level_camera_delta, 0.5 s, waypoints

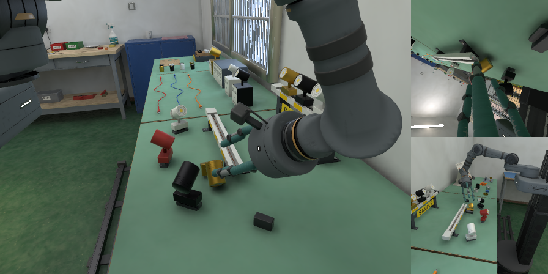R 36 297 487, -47 56 68, 13 81 -58, 64. Camera 382, -2 44 90, 100 5 0

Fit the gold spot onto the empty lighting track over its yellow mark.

R501511495501503507499
